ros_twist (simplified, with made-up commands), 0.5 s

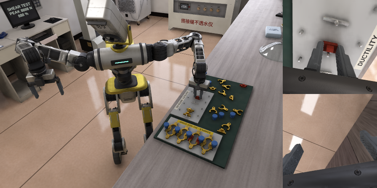R 293 -362 297, 0 0 -100, 0 100 0, 110. L 179 433 45, -3 3 -100, -64 -77 0, 25. Base. Camera 1114 31 881, -78 5 -63, 12 99 -8

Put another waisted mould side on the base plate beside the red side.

right_twist: {linear: {x: 0.000, y: 0.000, z: 0.000}, angular: {x: 0.00, y: 0.00, z: 0.00}}
right_gripper: {position: 0.110}
left_twist: {linear: {x: 0.000, y: 0.000, z: 0.094}, angular: {x: 0.00, y: 0.00, z: 0.00}}
left_gripper: {position: 0.025}
cmd_vel: {linear: {x: 0.000, y: 0.000}, angular: {z: 0.000}}
